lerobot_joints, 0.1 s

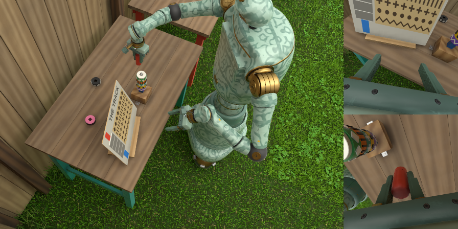R joints 67 27 -54 83 110 -132 -136, 548 -182 917, -1 2 -100, 74 -67 -3, 29. L joints 6 44 -28 135 30 -71 -126, 444 199 884, 75 -24 -62, -31 -95 -1, 80. Torso joints 317. Base. Camera 668 823 2171, -17 -45 -88, -98 19 9
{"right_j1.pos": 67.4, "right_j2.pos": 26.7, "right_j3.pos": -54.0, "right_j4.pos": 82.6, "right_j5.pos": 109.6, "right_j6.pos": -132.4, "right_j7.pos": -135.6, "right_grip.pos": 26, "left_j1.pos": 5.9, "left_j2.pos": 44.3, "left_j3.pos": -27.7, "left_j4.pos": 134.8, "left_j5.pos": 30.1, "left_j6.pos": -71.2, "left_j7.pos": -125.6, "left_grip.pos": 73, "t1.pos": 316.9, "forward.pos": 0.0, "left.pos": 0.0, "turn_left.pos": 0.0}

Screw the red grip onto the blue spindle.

{"right_j1.pos": 73.5, "right_j2.pos": 23.5, "right_j3.pos": -57.6, "right_j4.pos": 83.4, "right_j5.pos": 117.5, "right_j6.pos": -137.0, "right_j7.pos": -133.3, "right_grip.pos": 14, "left_j1.pos": 5.8, "left_j2.pos": 44.3, "left_j3.pos": -27.7, "left_j4.pos": 134.8, "left_j5.pos": 30.1, "left_j6.pos": -71.2, "left_j7.pos": -125.6, "left_grip.pos": 73, "t1.pos": 316.9, "forward.pos": 0.1, "left.pos": 0.1, "turn_left.pos": 0.0}
